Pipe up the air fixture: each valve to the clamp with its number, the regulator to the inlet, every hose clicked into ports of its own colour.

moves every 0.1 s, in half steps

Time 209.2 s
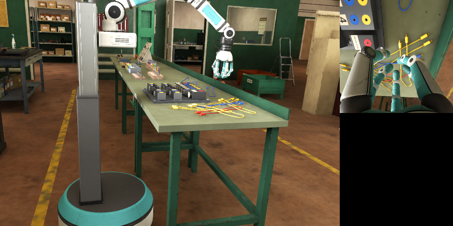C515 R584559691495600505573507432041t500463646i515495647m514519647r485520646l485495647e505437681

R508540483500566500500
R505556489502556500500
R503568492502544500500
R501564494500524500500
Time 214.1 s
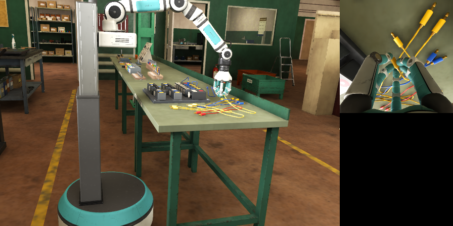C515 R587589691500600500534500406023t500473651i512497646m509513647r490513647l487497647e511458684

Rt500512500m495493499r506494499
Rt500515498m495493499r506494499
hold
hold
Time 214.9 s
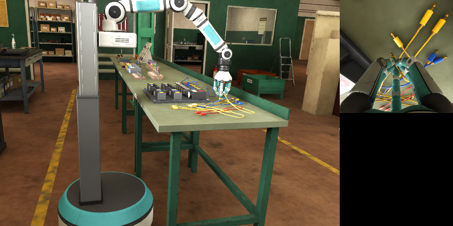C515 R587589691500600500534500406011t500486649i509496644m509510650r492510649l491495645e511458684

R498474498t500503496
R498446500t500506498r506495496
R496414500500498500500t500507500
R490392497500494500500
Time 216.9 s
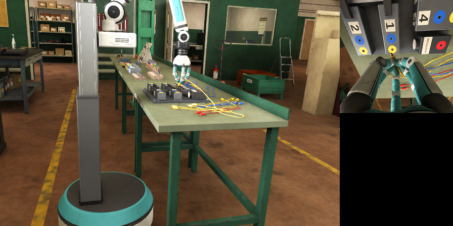C515 R522567677500600500574500433010t500487648i509496644m509510650r492510649l490496645e484410676

hold
hold
hold
hold
hold
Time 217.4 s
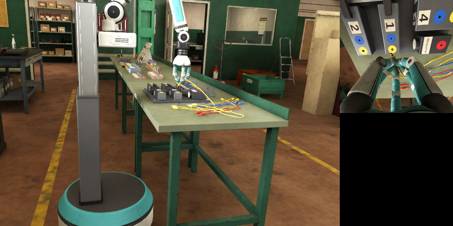C515 R522567677500600500574500433010t500487648i509496644m509510650r492510649l490496645e484410676

R500514504
R501528506
R500530502
R500520498
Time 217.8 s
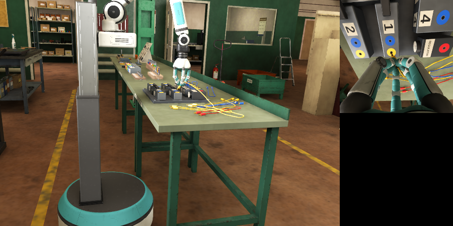C515 R522572678499600500574500432010t500487648i509496644m509510650r492510649l490496645e488413677

R497514494
R497510494
R499508494
R499508494
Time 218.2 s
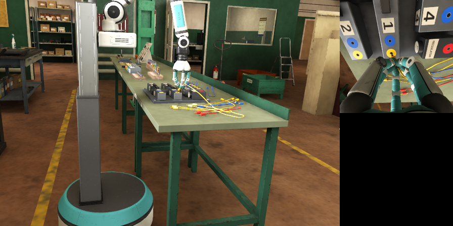C515 R522575677500600500574500433010t500487648i509496644m509510650r492510649l490496645e490415676

R499510494
R498508496
R496500500
R492496503t500504498
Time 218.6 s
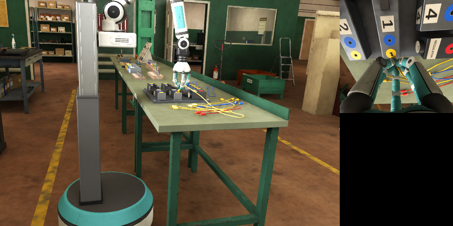C515 R522576677500600500574500433010t500487648i509496644m509510650r492510649l490496645e491416676

R491494505t500506497
R489494505t500504498
R489494505t500503499
R489496505
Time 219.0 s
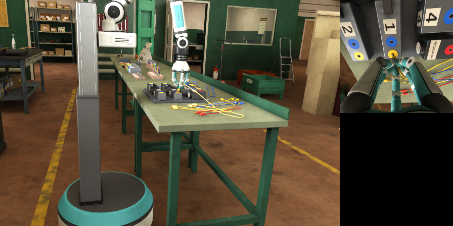C515 R520575678500600500574500432010t500487648i509497644m509510650r492510649l490496645e490415677

R489496505
R487498505
R487498507
R487500507
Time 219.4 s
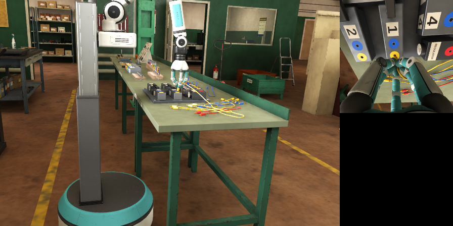C515 R519574679500600500574500432009t500488648i509497644m509509650r493509648l491497645e489414678

R489500507
R489500505r505496497
R489502505
R489504505
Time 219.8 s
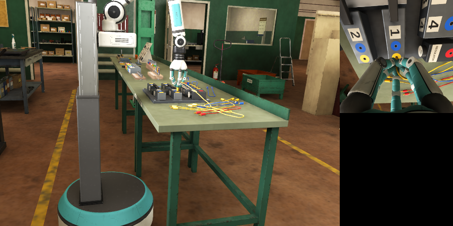C515 R517574680500600499574500432008t500488648i509497644m508509650r493509648l491497645e488413679

R492506503
R494510501
R496510500
hold
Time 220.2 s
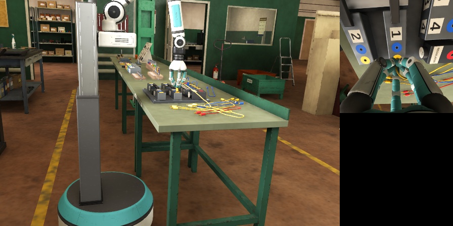C515 R516575681500600499574500433008t500487648i509496644m509509650r493509648l491496645e489414679

hold
R496510500
R496518500
R496522500
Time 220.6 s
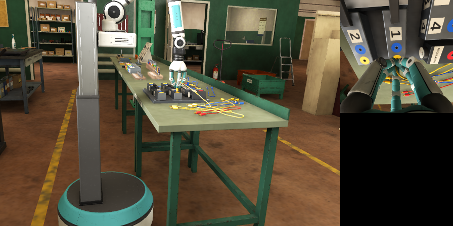C515 R517576681500600499574499433008t500487648i509496644m509509650r493508647l491496645e490415679

R496526500
R496528502
R496528502
R494524499
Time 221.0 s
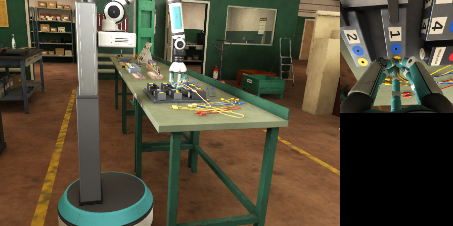C515 R517577681500600499574499432010t500488648i509497643m508511650r491510649l491498644e491416679

hold
R494512501
R494506501
hold
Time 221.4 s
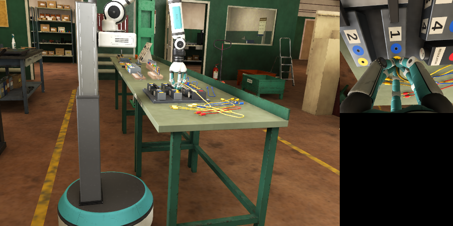C515 R517577681500600500574499433010t500488648i509498643m509511650r491511649l491498644e491416679

hold
Rt500493499i510497500m505506501r495507500l490497500
Rt500486498m506508501r494508500
R494506499t500486498i510496500m506509501r494508500l490496500
Rt500481500i507497501m506509500r494508500
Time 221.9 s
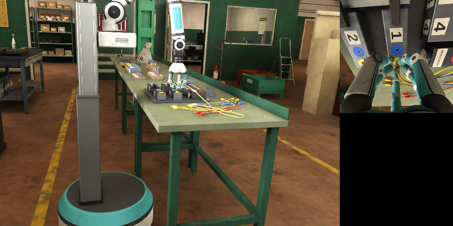C515 R516578681500600500574500433024t500480647i516496643m512516651r488516649l484496644e491417679

Ri501499502m503505498r498503499l500499501
Ri497501503m501502498l503501502
Rm499499497r501499499
hold
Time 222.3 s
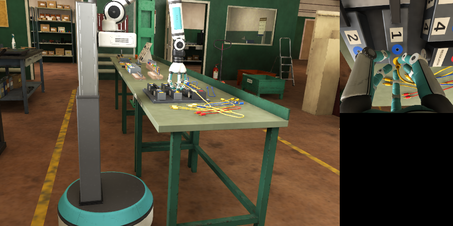C515 R516578681500600500574500432042t500464647i517494646m515521649r485520648l483495646e491417679

Rm499499498
hold
Rr500500499
Rl501500501
hold
hold
R498500500
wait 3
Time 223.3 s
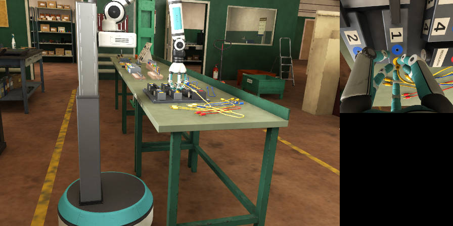C515 R516578681500600500574500433041t500464647i516495646m514520647r485519646l485495647e491417679

R498476500
R498448500
R501418494500496500500
R504402484502490500500
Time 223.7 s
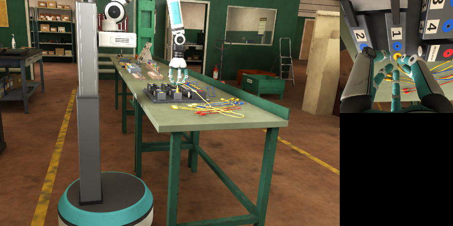C515 R516568681500600500575500433041t500464647i516495646m514520647r485519646l485495647e484409679

R521416454502476500500
R541442422502462502500
R555476402502450504500
R560500396502444504500
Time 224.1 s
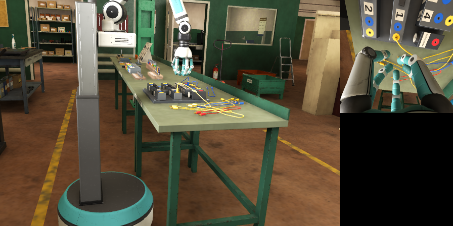C515 R524555667499600501589502455041t500464647i516495646m514520647r485519646l485495647e476403670

R558510398500440504500
R554510399500438502500
R554510401500438502500
R554508401498438504500
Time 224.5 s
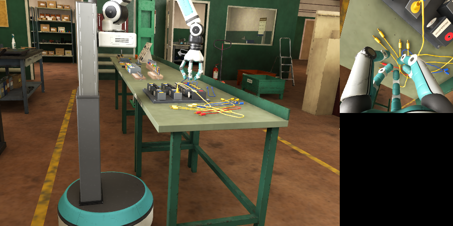C515 R537557645495600501600505500041t500464647i516495646m514520647r485519646l485495647e484411659

R556510400498440504500
R558512398498442502500
R556524400498450502500
R551538407498460502500
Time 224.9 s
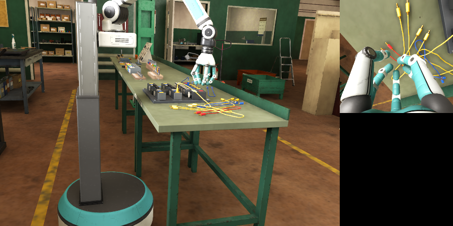C515 R550561622493600498591507541041t500464647i516495646m514520647r485519646l485495647e491422648

R538562430498474500500
R523578454
R510568479
R503546494498500498500
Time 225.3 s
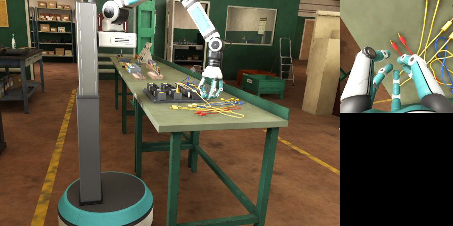C515 R556576611493600497586508551041t500464647i516495646m514520647r485519646l485495647e498437641

R498520502
hold
hold
hold
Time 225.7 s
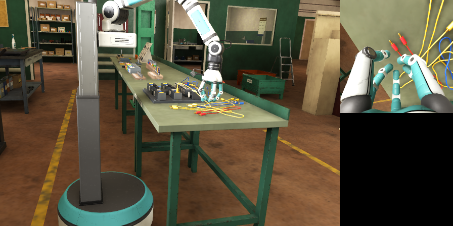C515 R556578611493600496585508551041t500464647i516495646m514520647r485519646l485495647e499439641

hold
hold
R498498502
R498498504
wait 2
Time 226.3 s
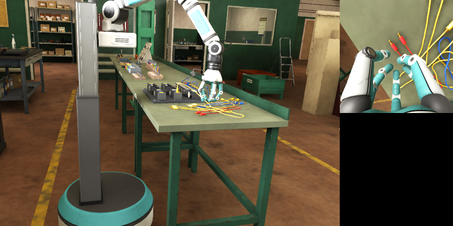C515 R556578611493600496585508551041t500464647i516495646m514520647r485519646l485495647e499439641

hold
R492518501
R486542500
R482560500
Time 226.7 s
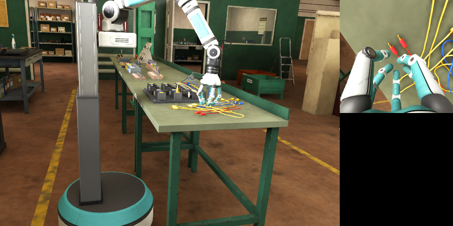C515 R554585611493600496585508551041t500464647i516495646m514520647r485519646l485495647e500442640

R482564498
R486550498
R494530501
R496520502
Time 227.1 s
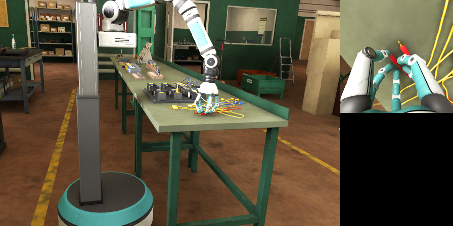C515 R552595611493600496585508551041t500464647i516495646m514520647r485519646l485495647e502449639

R498516502
hold
Rt500500499
hold
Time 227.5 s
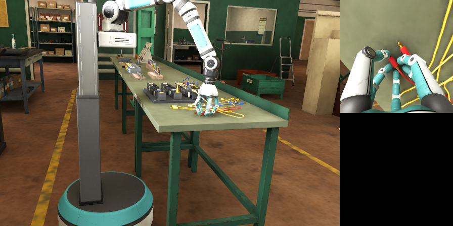C515 R552596611493600496585508551041t500464646i516495646m514519647r485519646l485495647e502451638

Rt500500499m500501500
R498500500t500500499
Ri497501500m500502500l503501500
Rt500501500r500501501l505501499
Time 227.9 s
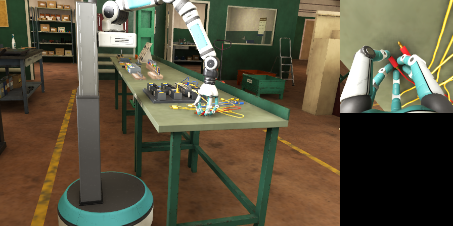C515 R552596611493600496585508551041t500464645i515495646m514520646r486519646l486495647e502451638

Rt500502501i497501500m500503501l505502498
Rt500502502i496501499m501502501r500502501l506502497
Rt500502502i496501499r499502501l507502496
R498500502m501500501
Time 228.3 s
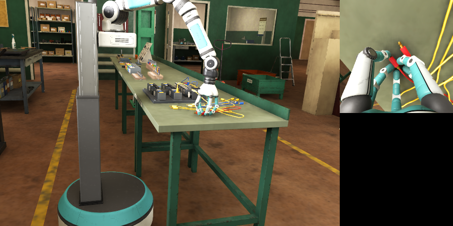C515 R552596610493600496586508551041t500465647i514496647m514521647r486520647l488497646e502451638

Rt500500501i495500499m502499501r498502501
hold
hold
hold
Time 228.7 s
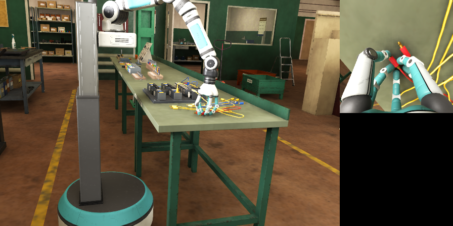C515 R552596611493600496586508551041t500465648i514496648m515520647r485520647l489497646e502451638

R498484500502500496500t500497497m499500499r501499499
R498466500505500491500t500496496r501498499
R498460500505500491500t500496496r501498499
R496466500505500493500t500499500
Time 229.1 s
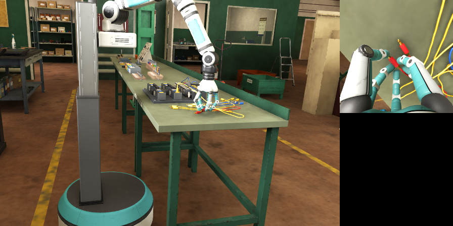C515 R552590611498600499586502551042t500461644i514496648m514520646r486519646l489497646e500446638

R496478502t500501502
Rr500501500
hold
hold
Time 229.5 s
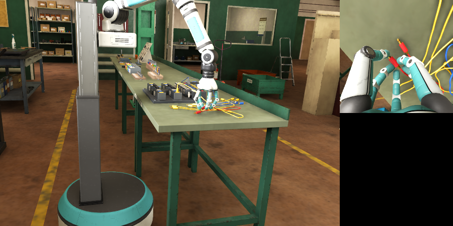C515 R552589611500600500586500551041t500462646i514496648m514520646r486520646l489497646e499443638

R498498500
Rt500509500m495493500r505493500
Rt500511504
Rt500511504m495493500r505493500
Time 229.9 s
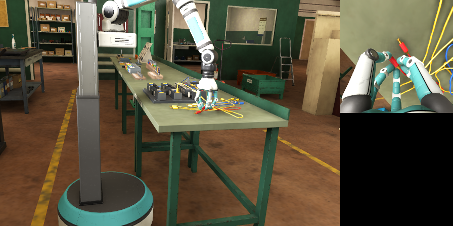C515 R552589611500600500586500551029t500470649i514496648m510515647r490515647l489498646e499443638

Rt500511503m495493500r505493500
Rt500512501m495493499r505493499
Rt500512500m496493499r505493499l506499497
Rt500515498m496492499r503495499
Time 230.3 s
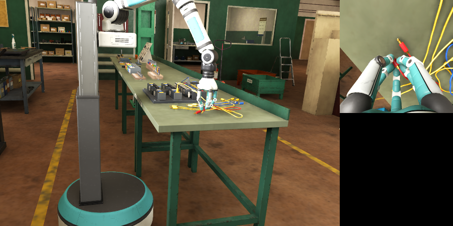C515 R552589611499600500586500551016t500478652i514496648m508511648r493511647l489497646e499443638

hold
hold
Rt500505495m495495496r503495498
Rt500497497m494494495r505492496
